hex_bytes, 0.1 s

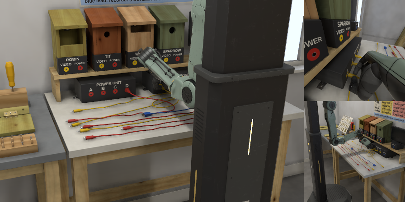R 59 599 1697, -18 88 45, 93 0 36, 0, tips 22 42 129, 25 67 131, 8 54 77, -14 51 67. Base. Camera 630, 1 36 93, 100 -1 0

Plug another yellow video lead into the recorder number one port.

7CF7F87FB800800800FE08007EF802800800800800800800800800800800800800
